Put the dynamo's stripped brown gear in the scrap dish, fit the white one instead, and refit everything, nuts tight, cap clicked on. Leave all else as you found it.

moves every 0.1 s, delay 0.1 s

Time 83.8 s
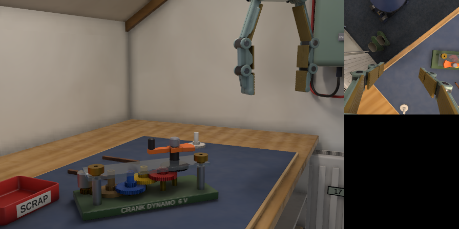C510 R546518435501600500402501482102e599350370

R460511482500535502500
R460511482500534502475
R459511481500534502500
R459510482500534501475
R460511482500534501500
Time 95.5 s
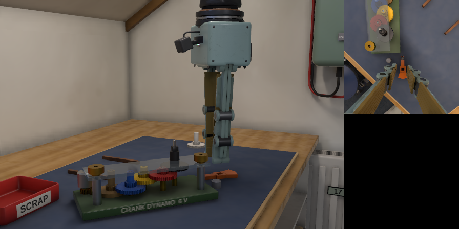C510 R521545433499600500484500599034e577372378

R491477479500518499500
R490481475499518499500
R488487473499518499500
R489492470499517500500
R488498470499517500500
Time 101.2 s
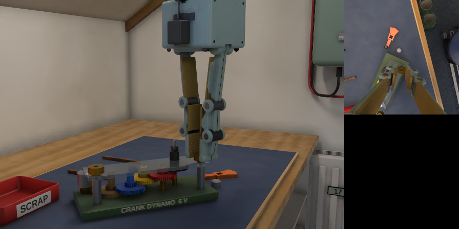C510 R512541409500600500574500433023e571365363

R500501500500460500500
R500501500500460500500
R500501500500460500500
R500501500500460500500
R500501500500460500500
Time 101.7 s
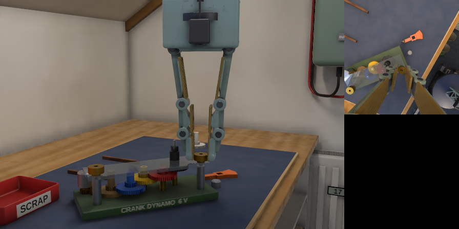C510 R512541409500600500600500502023e571365363

R500501500500460500500
R500501500500460500500
R500501500500465500510
R500501500500480500508
hold
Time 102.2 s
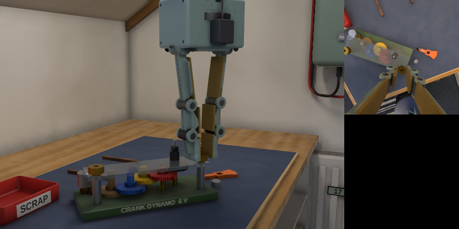C510 R512541409500600500580500560030e571366363

hold
R500500500500505500500
R500500500500520500500
R500500500500535500500
R500500500500540500500
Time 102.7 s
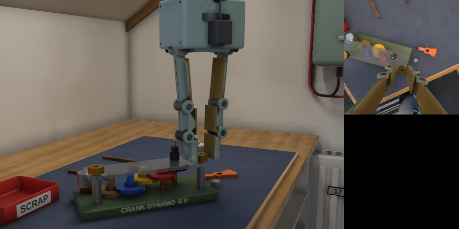C510 R512541409500600500593500536031e571366363

R500500500500541500500
R500500500500540500500
R500500500500540500500
R500500500500540500500
R500500500500540500500
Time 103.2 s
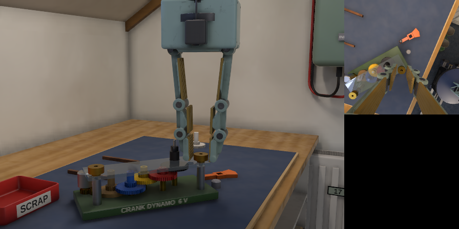C510 R512541409500600500593500462031e571366363

R500500500500540500500
R500500500500540500500
R500500500500541500500
R500500500500540500500
R500500500500540500500
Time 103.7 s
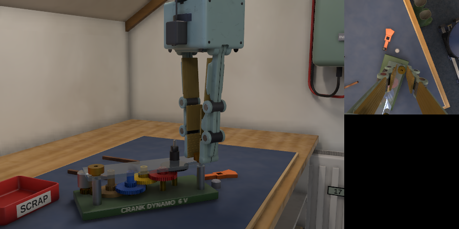C510 R512541409500600500540500409031e571366363

R500500500500540500500
R500500500500540500500
R500500500500540500500
R500500500500540500500
R500500500500540499500
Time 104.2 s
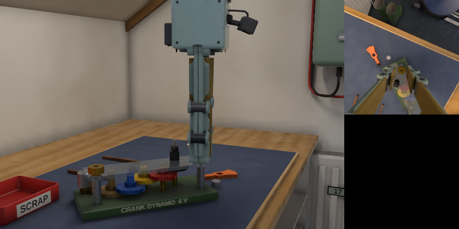C510 R512541409500600500466500406031e571365363

R500500500500540499500
R500500500500540500500
R500500500500540500500
R500500500500540500500
R500500500500540500500
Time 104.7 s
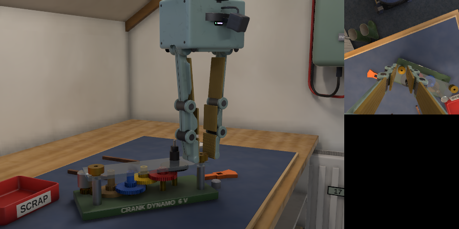C510 R512541409500600500411500455031e571366363

R500500500500540500500
R500500500500540500500
R500500500500540500500
R500500500500540500500
R500500500500540500500
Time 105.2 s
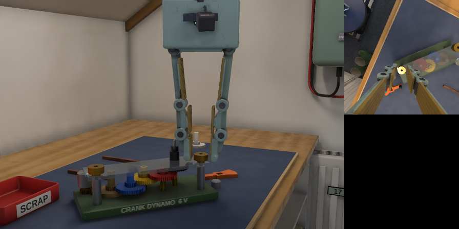C510 R512541409500600500404500529031e571366363

R500500500500540500500
R500500500500540500500
R500500500500541500500
R500500500500540500500
R500500500500540500500
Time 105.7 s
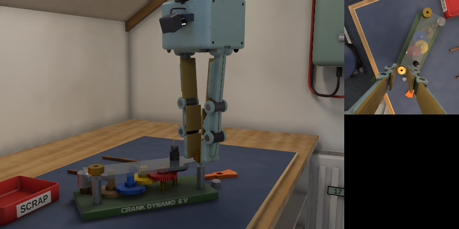C510 R512541409500600500451500587031e571366363

R500500500500540500500
R500500500500540500500
R500500500500540500500
R500500500500540500500
R500500500500532500500
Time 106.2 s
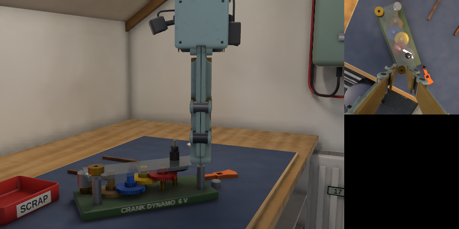C510 R512541409500600500525500597031e571366363

R500500500500517500500
hold
R500500500
R500499500501499500483
hold
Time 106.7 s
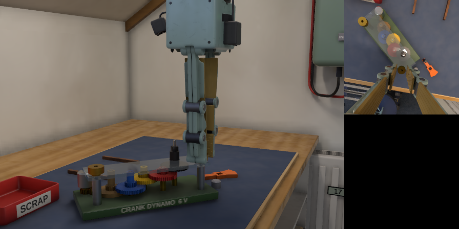C510 R512541409500600500539500592031e571365363

hold
hold
hold
hold
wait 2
R500500500499483500500
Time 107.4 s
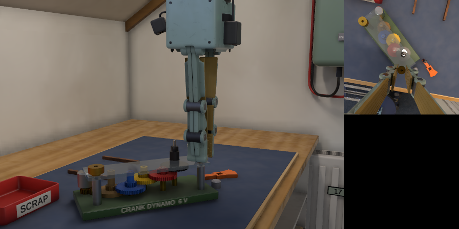C510 R512541409500600500539500592023e571365363

R500500500500466500500
R500500500500460500500
R500500500500460500500
R500500500500460500500
R500500500500460500500
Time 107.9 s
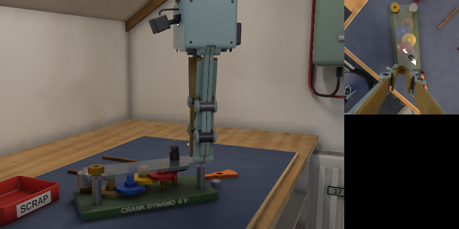C510 R512541409500600500470500595023e572365363

R500500500500460500500
R500500500500460500500
R500500500500460500500
R500500500500459500500
R500500500500459500500
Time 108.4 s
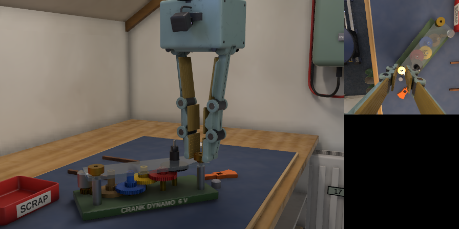C510 R512541409500600500412500548023e571365363

R500500500500460500500
R500500500501460500500
R500500500501460500500
R500500500500460500500
R500500500499460500500
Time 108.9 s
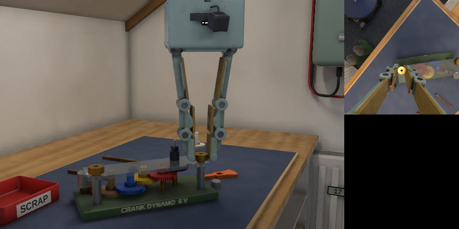C510 R512541409500600500403500474023e571365363

R500501500500460500500
R500501500501460500500
R500501500500459500500
R500501500500460500500
R500501500500460500500
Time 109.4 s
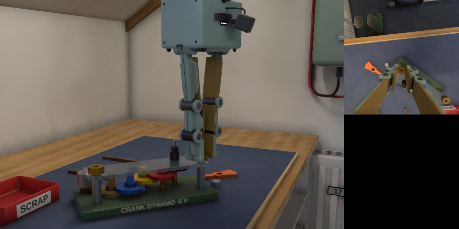C510 R512541409500600500448500415023e571365363

R500501500500460500500
R500501500500460500500
R500501500500460500500
R500501500500460500500
R500501500500460500500
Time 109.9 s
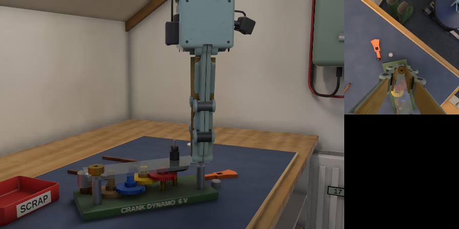C510 R512541409500600500521500402023e572365363

R500501500500460500500
R500501500500460500500
R500501500500459500500
R500501500500459500500
R500501500500460500500
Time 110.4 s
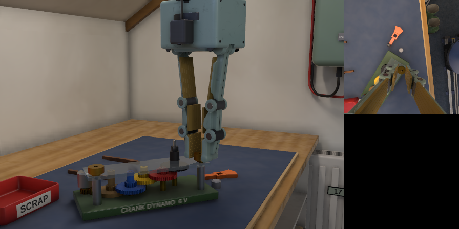C510 R512541409500600500583500444023e571366363

R500501500500460500500
R500501500500460500500
R500501500500460500500
R500501500500460500500
R500501500500460500500
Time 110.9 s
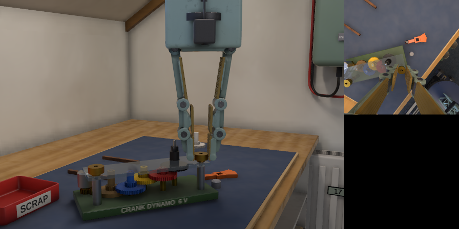C510 R512541409500600500599500516023e571366363

R500501500500460501500
R500501500500464501510
R500501500500480500508
R500501500500494500500
hold
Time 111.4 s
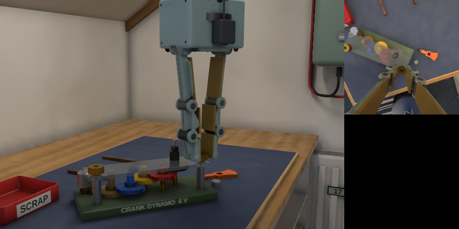C510 R512541409500600500579500561031e571365363

R500500500500506500500
R500500500500521500500
R500500500500534500500
R500499500500540500500
R500500500500541500500
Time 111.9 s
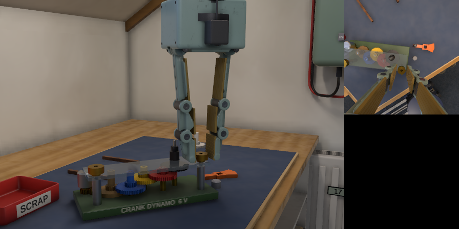C510 R512541409500600500598500522031e571365363

R500500500500540500500
R500500500500540500500
R500500500500540500500
R500500500500540500500
R500500500500540500500
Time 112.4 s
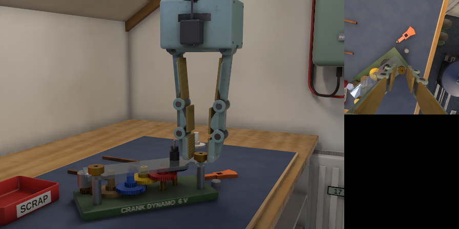C510 R512541409500600500586500449031e571365363

R500500500500541500500
R500500500500541500500
R500500500500540500500
R500500500500540500500
R500500500500540500500
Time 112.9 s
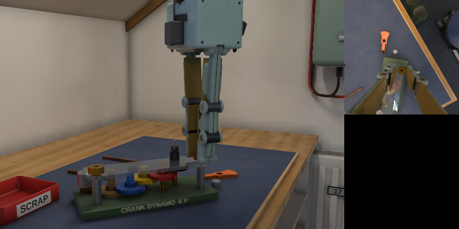C510 R512541409500600500526500403031e571365363

R500500500500540500500
R500500500500540500500
R500500500500540500500
R500500500500540500500
R500500500500540500500
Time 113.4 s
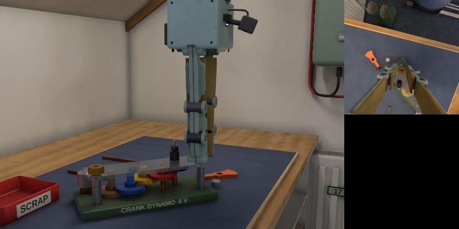C510 R512541409500600500452500412031e571365363

R500500500500540500500
R500500500500540500500
R500500500500540500500
R500500500500540500500
R500500500500540500500
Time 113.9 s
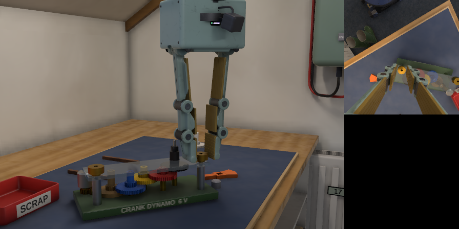C510 R512541409500600500405500470031e571365363

R500500500500540500500
R500500500500540500500
R500500500500540500500
R500500500500540501500
R500500500500540501500
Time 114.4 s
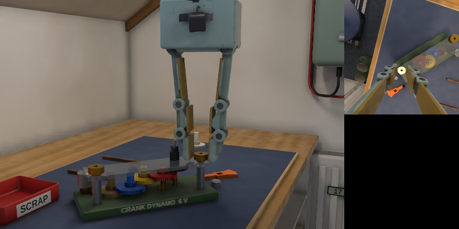C510 R512541409500600500410500544031e571365363

R500500500500540500500
R500500500500540500500
R500500500500540500500
R500500500500540500500
R500500500500540500500
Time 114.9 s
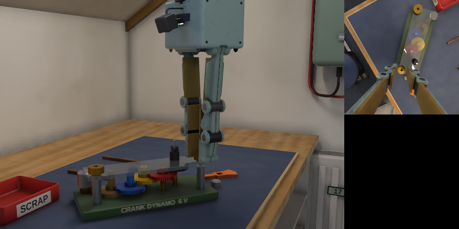C510 R512541409500600500465500594031e571365363

R500500500500540500500
R500500500500540500500
R500501500500540500500
R500500500500533500500
R500499500500517500500
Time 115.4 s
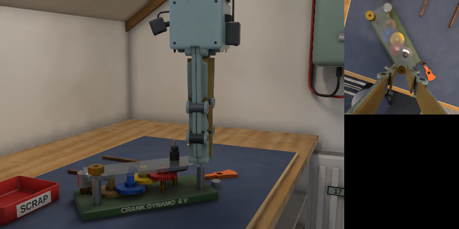C510 R512541409500600500535500594031e571366363

R500500500
hold
R500500500500499500483
hold
hold
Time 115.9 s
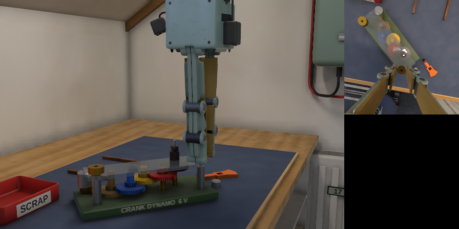C510 R512541409500600500539500592026e571366363

hold
hold
hold
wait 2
R500500500500483500500
R500500500500466500500
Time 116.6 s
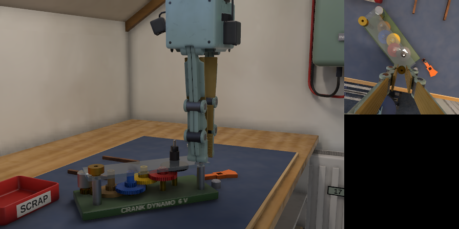C510 R512541409500600500536500593023e571366363

R500500500500460500500
R500500500500460500500
R500500500500460500500
R500500500500460500500
R500500500500460500500
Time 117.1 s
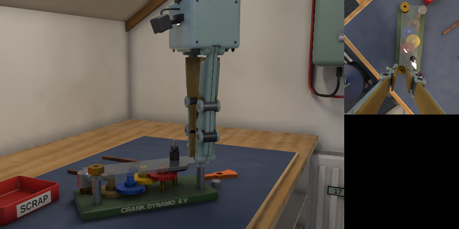C510 R512541409500600500455500590023e571365363

R500500500500460500500
R500500500500460500500
R500500500500460500500
R500500500500460500500
R500500500500460500500
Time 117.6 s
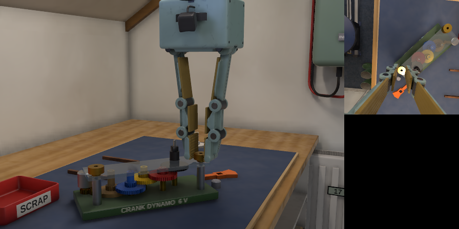C510 R512541409500600500406500535023e571365363

R500501500500460500500
R500501500500460500500
R500501500500460500500
R500501500500459500500
R500501500500460500500
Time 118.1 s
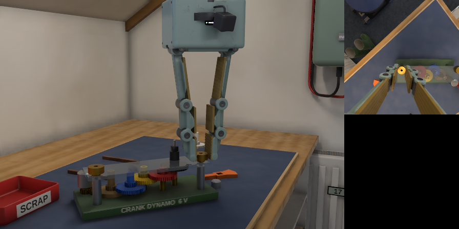C510 R512541409500600500408500460023e571365363

R500501500500460500500
R500501500500460500500
R500501500500460500500
R500501500500460500500
R500501500500459500500
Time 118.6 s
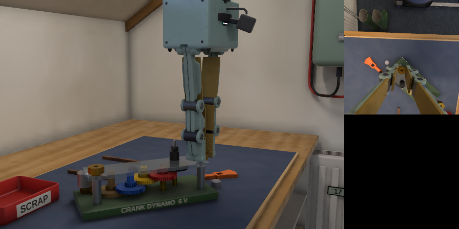C510 R512541409500600500461500408023e571365363

R500501500500460500500
R500501500500460500500
R500501500500460500500
R500501500500460500500
R500501500500460500500
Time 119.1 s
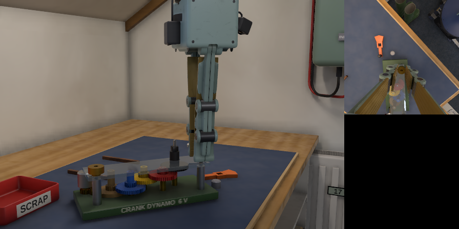C510 R512541409500600500535500406023e571365363

R500501500500460500500
R500501500500460500500
R500501500500460500500
R500501500500459500500
R500501500500459500500
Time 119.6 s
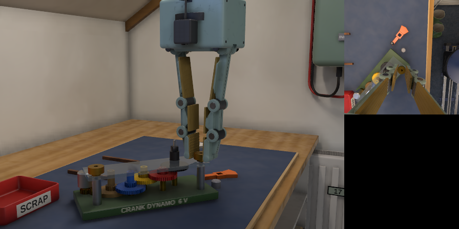C510 R512541409500600500590500457023e572365363

R500501500500460500500
R500501500500460500500
R500501500500460500500
R500501500500460500500
R500501500500460500500
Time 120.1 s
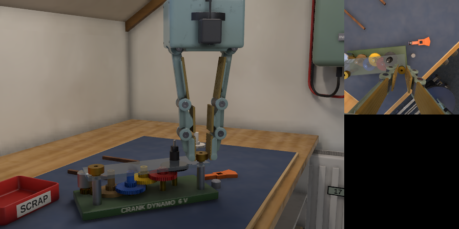C510 R512541409500600500595500531023e571365363

R500501500500465500510
R500501500500480500508
R500501500500494500500
hold
R500500500500505500500
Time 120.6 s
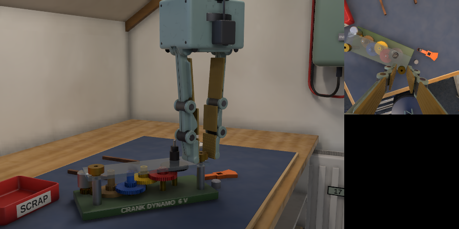C510 R512541409500600500580500560031e571366363

R500500500500520500500
R500500500500535500500
R500500500500540500500
R500500500500540500500
R500500500500540500500
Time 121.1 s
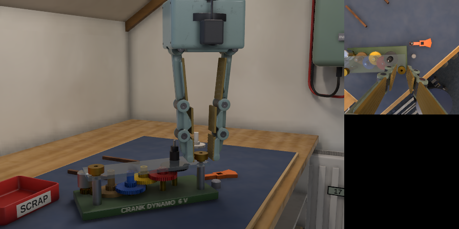C510 R512541409500600500600500507031e571366363

R500500500500541500500
R500500500500541500500
R500500500500540500500
R500500500500540500500
R500500500500540500500
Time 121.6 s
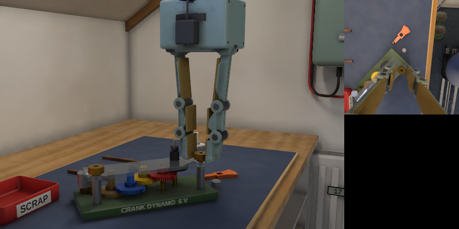C510 R512541409500600500576500435031e571365363

R500500500500540500500
R500500500500540499500
R500500500500540499500
R500500500500540500500
R500500500500540500500
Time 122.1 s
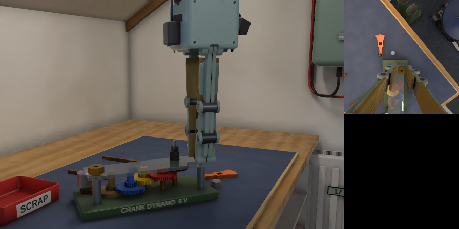C510 R512541409500600500511500401031e571366363

R500500500500540500500
R500500500500540500500
R500500500500540500500
R500500500500540500500
R500500500500540500500
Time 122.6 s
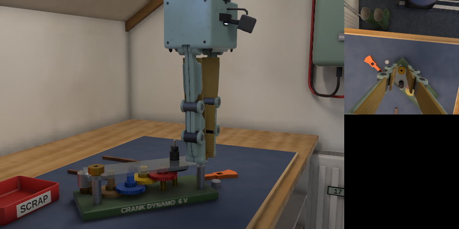C510 R512541409500600500439500421031e571366363

R500500500500540500500
R500500500500540500500
R500500500500540500500
R500500500500540500500
R500500500500540500500
